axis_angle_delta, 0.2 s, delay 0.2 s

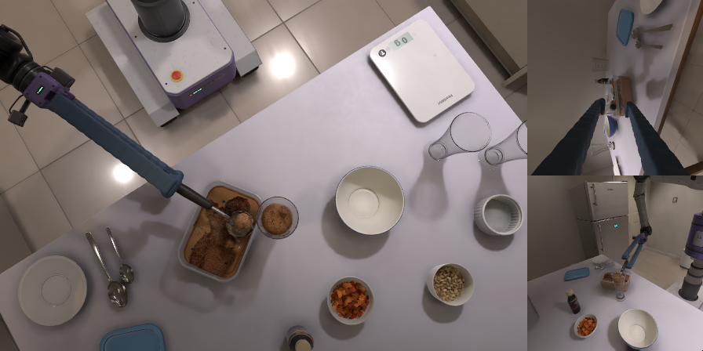R 714 -244 114, 89 34 -29, -32 3 -95, 64. Camera 945 -158 985, -15 9 -98, 55 84 0

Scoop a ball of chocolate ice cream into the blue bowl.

position: 3.2 1.3 -0.4; rotation: -0.81 0.55 0.23 1.8
